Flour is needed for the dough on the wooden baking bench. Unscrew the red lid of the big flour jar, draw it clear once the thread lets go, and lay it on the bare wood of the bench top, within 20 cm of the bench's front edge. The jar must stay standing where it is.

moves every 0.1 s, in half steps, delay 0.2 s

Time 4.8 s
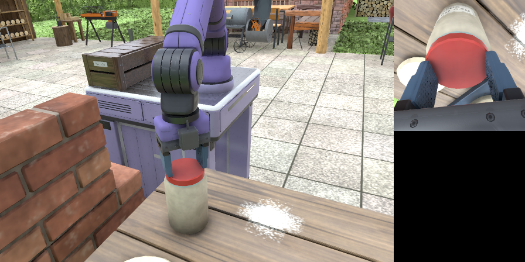C527 R490582373500600500592500540062e512480460

R500534506500388500500
R500528506499386499500
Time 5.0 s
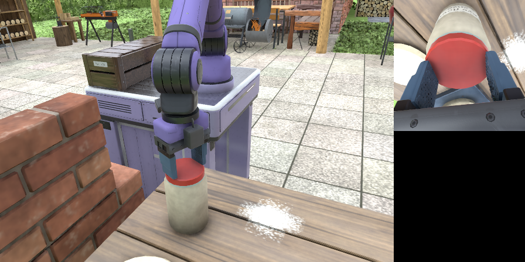C527 R490582373500600500573500569062e508480461

R499524504499384499500
R500518503499386501500
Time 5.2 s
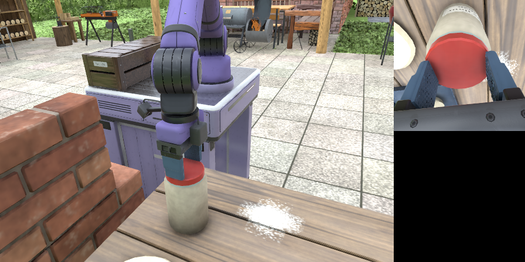C527 R489582373500600500538500592062e504480462

R500514503499386499500
R502512504499394499500
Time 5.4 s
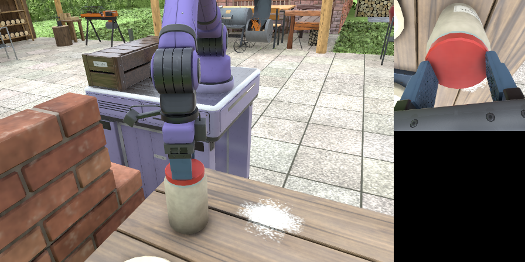C527 R489582373499600500486500599062e497480463

R502508504497406500500
R502504504499428499500
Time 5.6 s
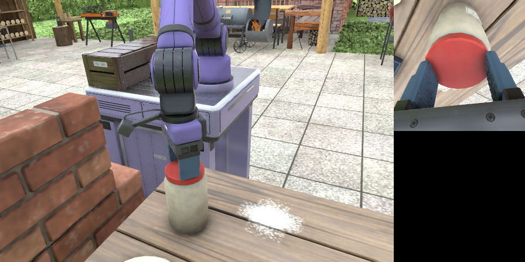C527 R489582373499600500448499586062e492480463

R502500504499450499500
R502500504499474499500
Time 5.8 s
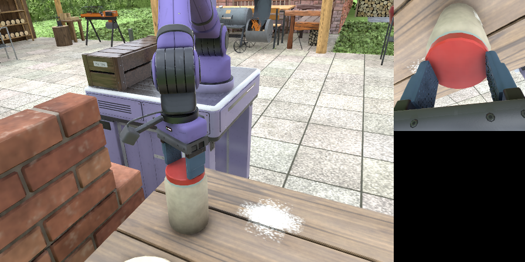C527 R489582373500600500430500572062e490480463

R500500503
R500500503500498500500
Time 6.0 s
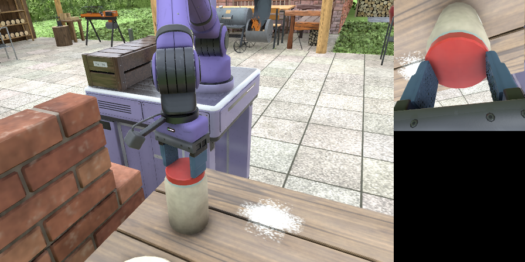C527 R490582373500600500420500560062e488481464

hold
R500500503499500499508
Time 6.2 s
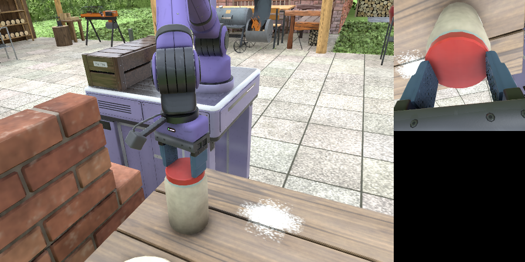C527 R490582373499600500419499559062e488481464

R500494503
R500490503500500500523
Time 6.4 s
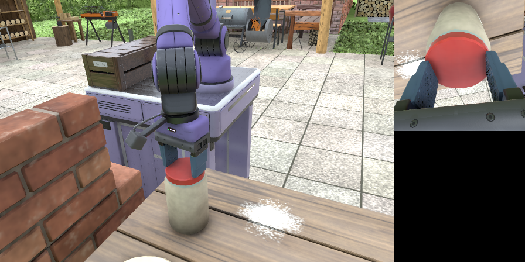C527 R490582373500600500419500559069e488481464

R501490501
hold
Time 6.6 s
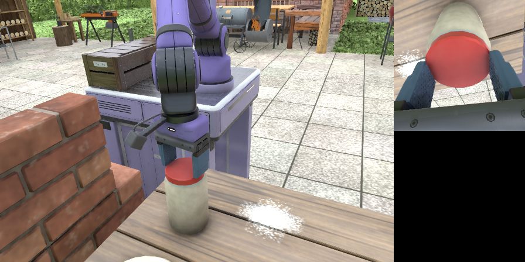C527 R490581373500600500419500559081e488481464

hold
R500498503
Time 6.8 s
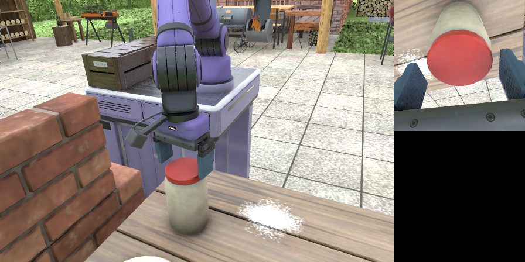C527 R490581373500600500419500559092e488481464

R500506503
R499514504499500499476
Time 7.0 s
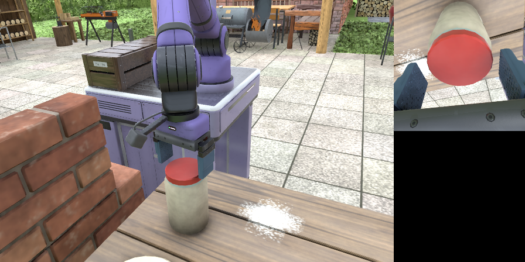C527 R490581373500600500419500559092e488481464

R499512504
R499502501500500500500
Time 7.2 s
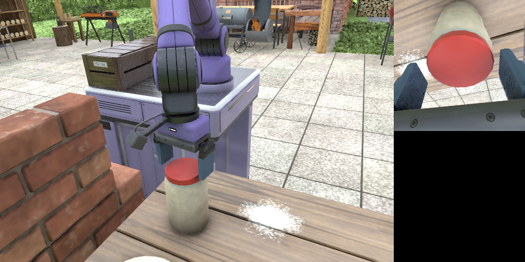C527 R490582373500600500419500559091e488481464

hold
R500500503
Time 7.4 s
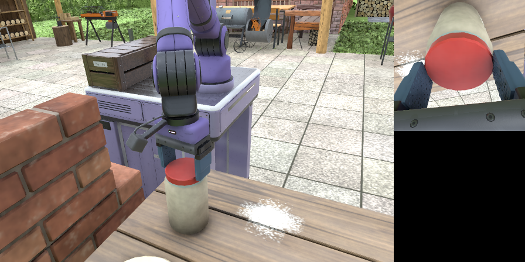C527 R490583373500600500419500559078e488481463

R500494503
R500484503
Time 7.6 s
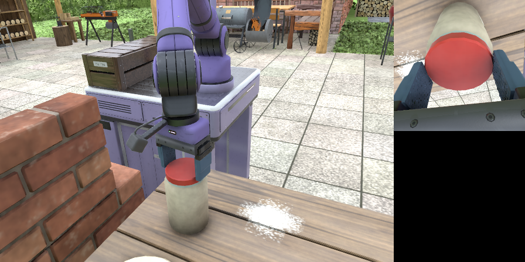C527 R490583373500600500419500559078e488482463

R500464503
R499454504
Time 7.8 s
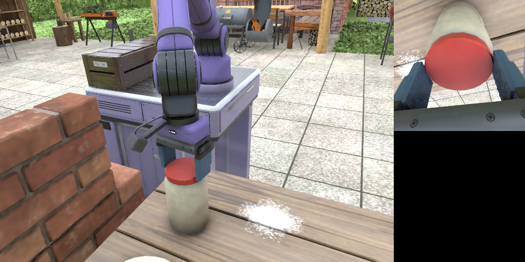C527 R490582373500600500419500559078e488481463

R497468503
R499488501
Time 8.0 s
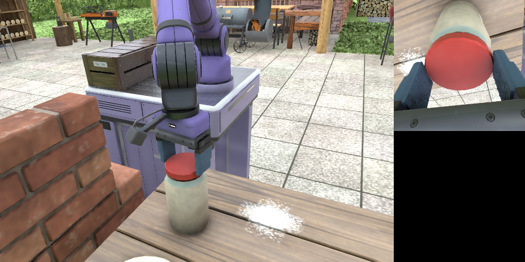C527 R490577373500600500419500559078e488479465

hold
hold
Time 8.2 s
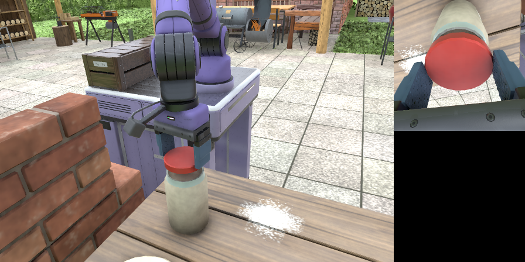C527 R490576373500600500419500559078e488478466

R503496524500502500500
R505494548500504500500
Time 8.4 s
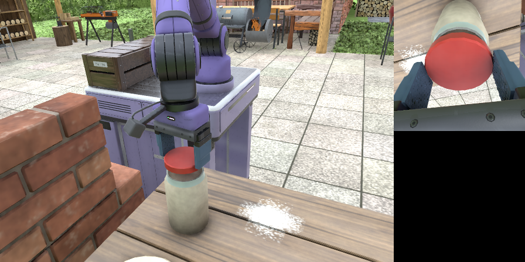C527 R490576373500600500419500559078e488479466

R508490572500508500500
R511492589500510500500
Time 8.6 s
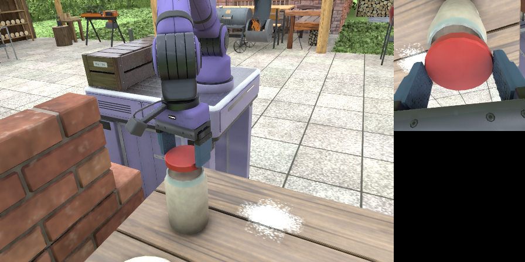C527 R491576377500600500420500560078e488475469

R513496598500510500500
R511502599500510500500
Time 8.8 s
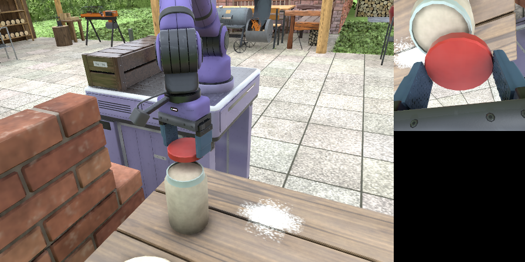C527 R491575384500600500422500563078e489472471

R509526589500510500500
R509552573500510500500
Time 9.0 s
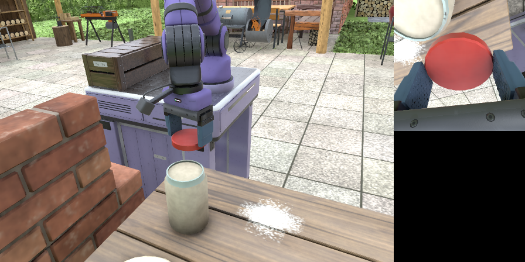C527 R493575395500600500424500565078e490465478

R505576545501508499500
R502588521
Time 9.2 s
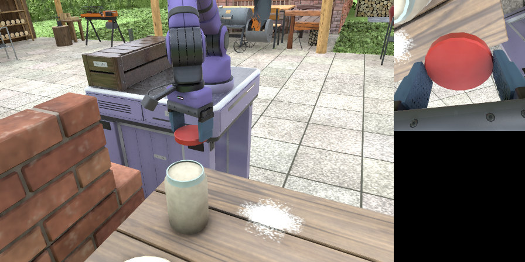C527 R494581405500600499428500569078e491461482

R500594508
R499594504
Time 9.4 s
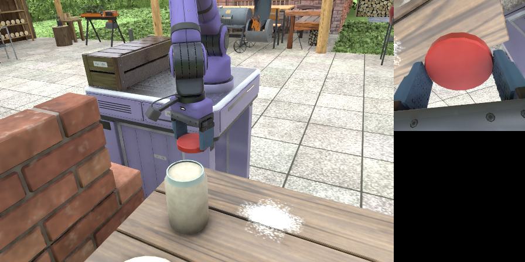C527 R494589407500600500429500570078e491462481

R499588501499500501500
R500578503
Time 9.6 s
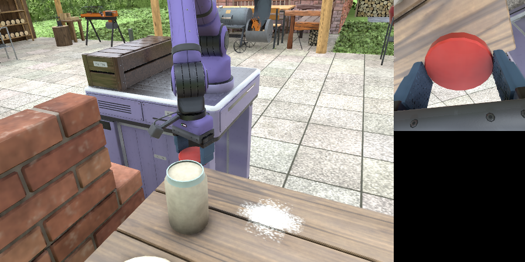C527 R494599408500600500429500570078e490468475

R500560503
R499540501
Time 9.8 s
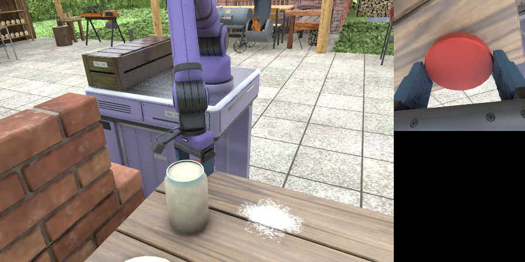C527 R494611408500600500429500570078e490476467

R499524501
R499514501
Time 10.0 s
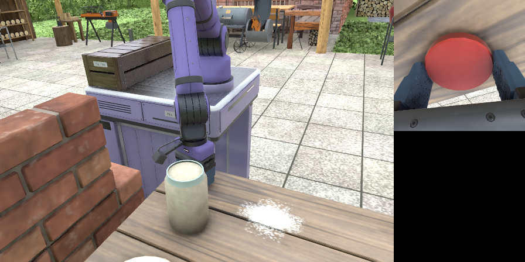C527 R494616408500600500429500570078e490478466

hold
hold
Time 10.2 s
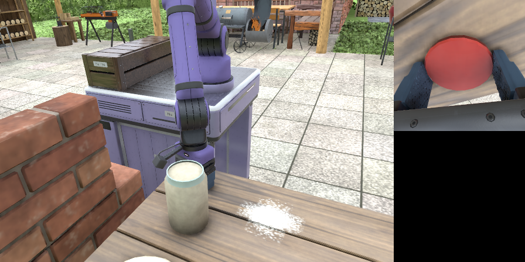C527 R494618408500600500429500570078e490480464

R500500503500500500510
R500498503499500499516
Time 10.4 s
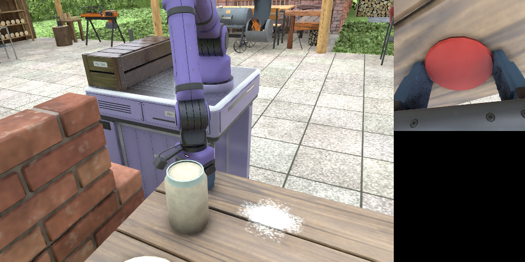C527 R494618408500600500429500570078e490480464

hold
hold
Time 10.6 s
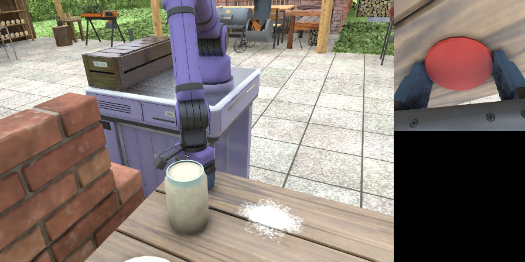C527 R494618408500600500429500570088e490480464

hold
R497494503
